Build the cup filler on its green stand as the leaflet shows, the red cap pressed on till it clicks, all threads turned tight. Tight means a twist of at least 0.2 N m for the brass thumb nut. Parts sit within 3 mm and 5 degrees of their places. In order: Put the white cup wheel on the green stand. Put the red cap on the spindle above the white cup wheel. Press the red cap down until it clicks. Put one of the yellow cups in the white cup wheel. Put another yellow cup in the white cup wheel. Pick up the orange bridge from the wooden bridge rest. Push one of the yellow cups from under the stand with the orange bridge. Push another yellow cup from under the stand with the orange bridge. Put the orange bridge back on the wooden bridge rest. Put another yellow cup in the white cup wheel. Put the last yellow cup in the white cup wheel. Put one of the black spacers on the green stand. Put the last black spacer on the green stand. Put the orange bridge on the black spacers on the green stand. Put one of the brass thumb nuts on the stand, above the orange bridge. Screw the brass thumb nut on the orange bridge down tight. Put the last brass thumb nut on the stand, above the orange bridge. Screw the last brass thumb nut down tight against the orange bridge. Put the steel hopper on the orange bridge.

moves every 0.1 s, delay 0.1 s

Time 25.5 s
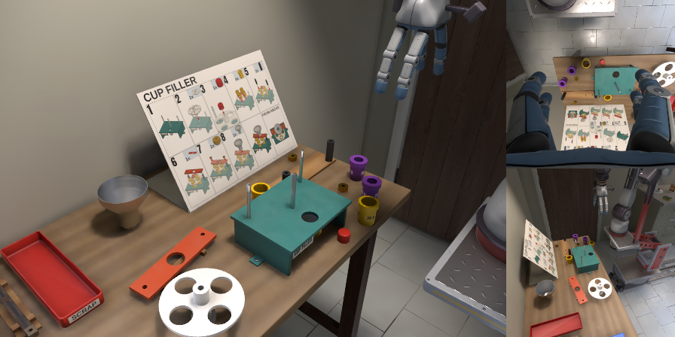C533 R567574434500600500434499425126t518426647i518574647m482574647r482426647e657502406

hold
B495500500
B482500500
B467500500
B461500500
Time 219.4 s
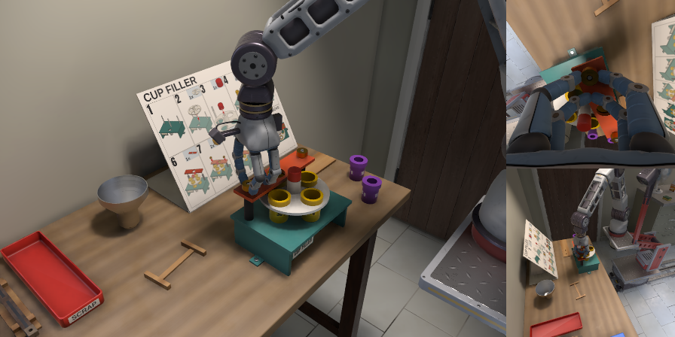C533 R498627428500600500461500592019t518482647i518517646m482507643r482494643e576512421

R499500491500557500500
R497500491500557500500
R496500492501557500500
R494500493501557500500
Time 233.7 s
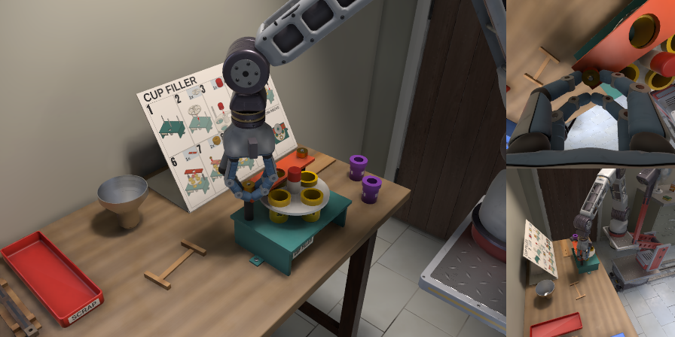C533 R495628421500600500598500520021t518482646i518519647m482507642r482493642e574513418

R504500502500467500500t500499500i500501500m500501500r500499500
R507500504500451500500t500497500i500503500m500503500r500497500
R507500506500442500500t500495500i500505500m500509502r500491502
R506500507500441500500t500497500m500512503r500488503
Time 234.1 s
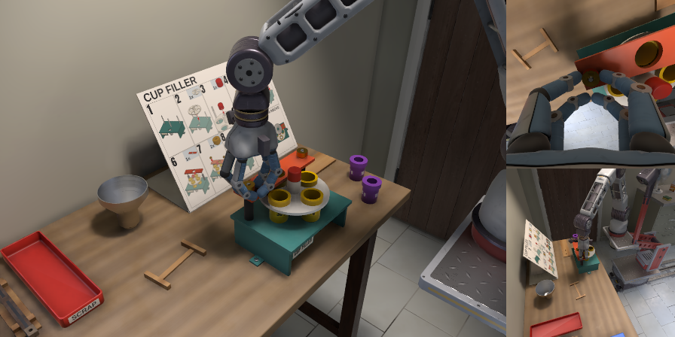C533 R497627422500600500580500559025t518480646i518521647m482508642r482492642e575513419

R504500508500440500500i500501500m500511503r500489503
R503500509500440500500m500508502r500492502
R500500509500440500500
R498500509500441499500m500503501
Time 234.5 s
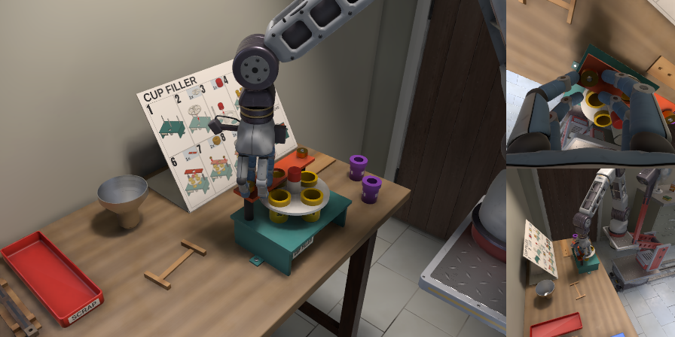C533 R499627426500600500508500600031t518477646i518524647m482521646r482479646e577512420

R496500509500441499500
R495500508500440500500
R494500506500440500500
R492500504500440500500r500499501
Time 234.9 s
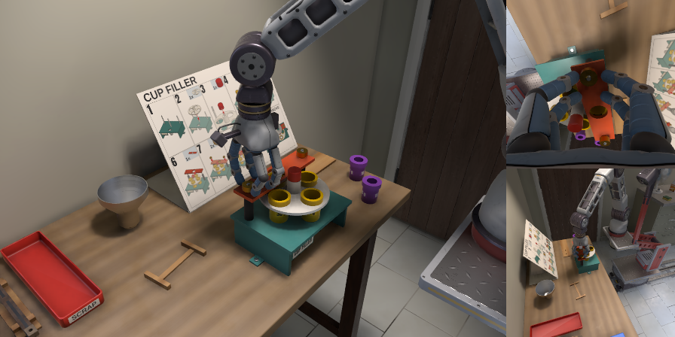C533 R497627429500600500431500572031t518477646i518523647m482523646r482477646e576512422

R491500503500441500500
R491500501500441500500
R491500499500440499500
R491500497500440499500
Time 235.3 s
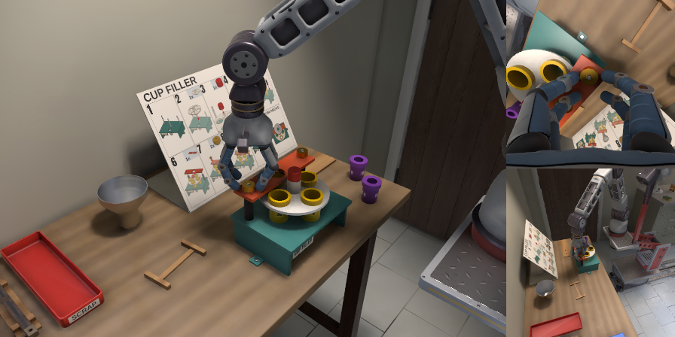C533 R494627430500600500400499496031t518477646i518523647m482523646r482476647e573514422

R492500495500441500500
R493500494500441500500
R495500493500440500500
R496500493500444500500
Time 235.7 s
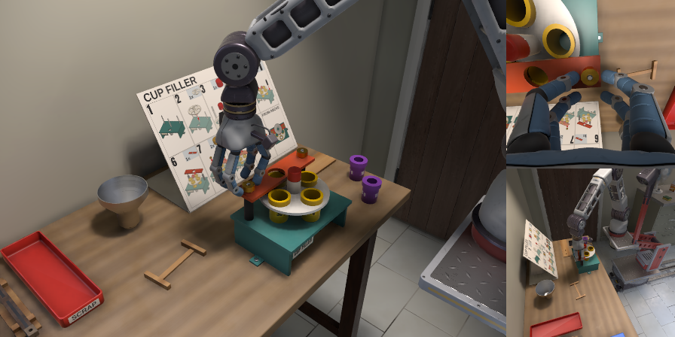C533 R490627429500600500438500422031t518477646i518523647m482523646r482476647e571515422

R498500495500464500500
hold
hold
R500500499500500500500
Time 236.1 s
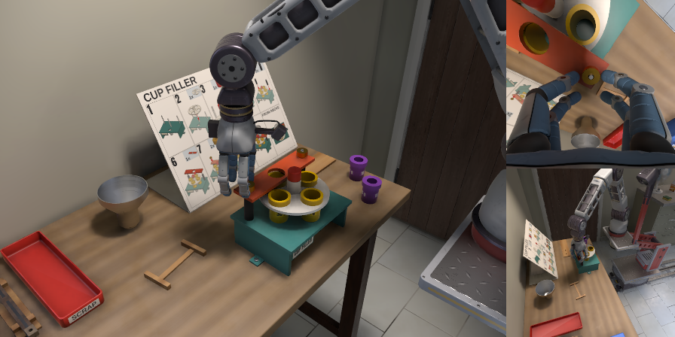C533 R489627427500600500486500401031t518477646i518523647m482523646r482476647e570516421

Rt501501500i500498500m500499500r500502500
R500500499500499500500t501505500i500495500m500495500r500506500
R501500500500498500500t500508500i500495500m500492500
R501500500500499500500t500504500i500495500m500495500r500506500
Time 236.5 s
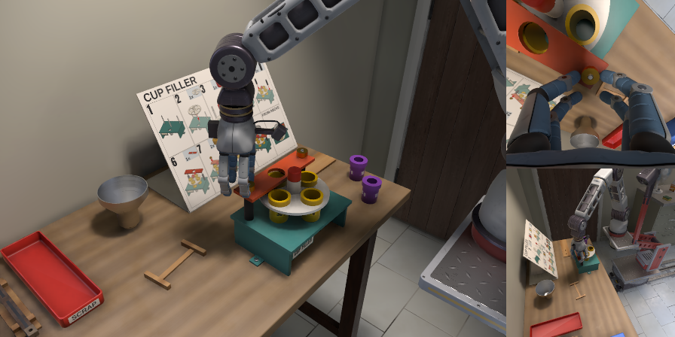C533 R489627426500600500487500401025t519480646i518521647m482521647r482480647e570516421

R500500500500502500500t500499500i500499500m500495500r500506500
R500500500500506500500t500506498i500492497m500493498r500508497
R501500501500509500500t500519493i500475489m500477490r500523489
R501500503500516500500t500529486i500462479m500465479r500534479
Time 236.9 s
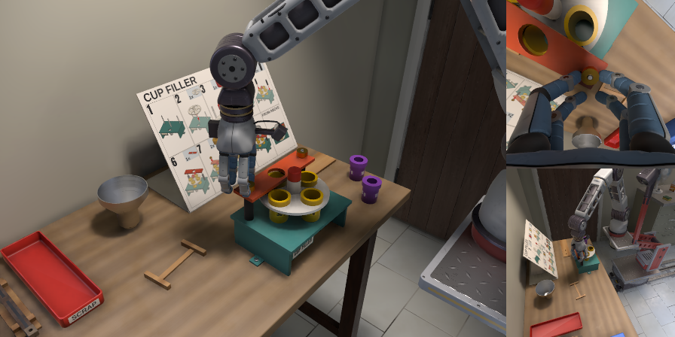C533 R490627426500600500482500402021t518481647i518518646m482513645r482488645e570516421

R501500504500525500500t500531482i500459474m500468477r500532478
R503500505500538500500t500531483i500459475m500471480r500528481
R504500506500548500500t500529485i500460477m500473483r500527483
R506499506500554500500i500461477r500526483
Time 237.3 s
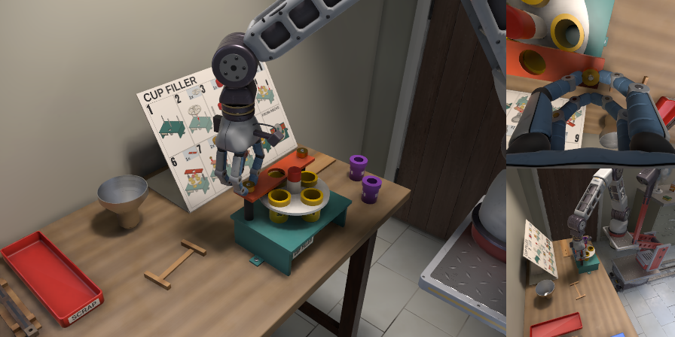C533 R490628428500600500444500417017t518484646i518517646m482505642r482495642e571516421

R507499505500556500500i500461478m500474484r500526484
R508500503500556501500t500528485i500462478r500525484
R508500501500555501500t501527486i500462479m500475484r500525485
R508499500500555500500i500463479r500524485
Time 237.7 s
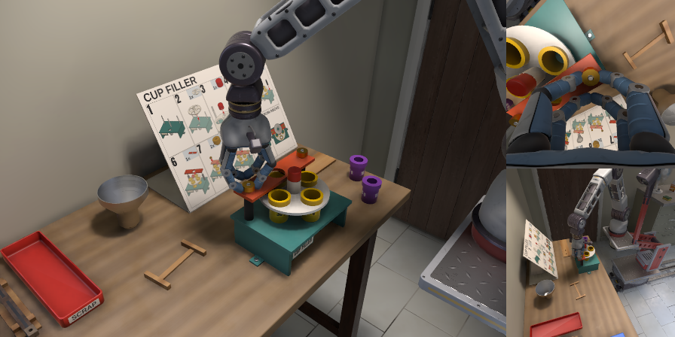C533 R494628430500600500402500482017t518484646i518517646m482505642r482495642e573514422

R508499498500556500500
R507500496500556500500
R506499495500556501500
R505499494500555501500t500526487i500464480m500476485
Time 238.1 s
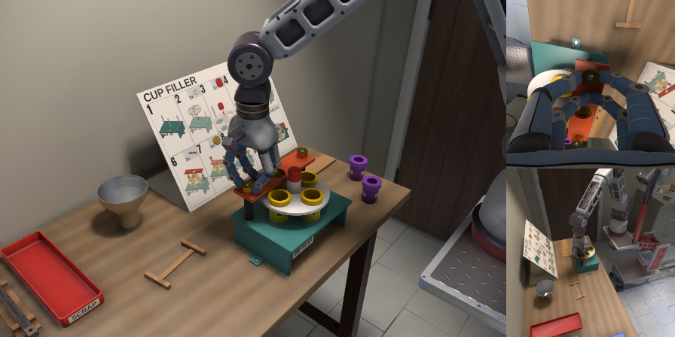C533 R497628429500600500418500557017t519484646i518517646m482505642r482495642e575513422

R504499493500555500500
R502499492500556500500
R501500492500556500500
R499500492500556501500
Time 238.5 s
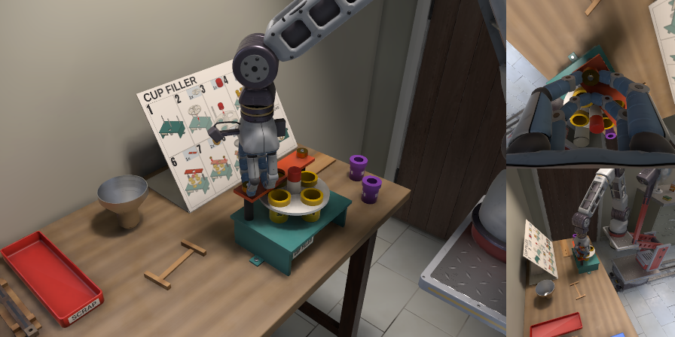C533 R499628426500600500483500599017t518484646i518517646m482505642r482495642e577512421

R498499492500555501500
R497499493500549500500
R496499495500543500500
R496500496500537500500r500523486
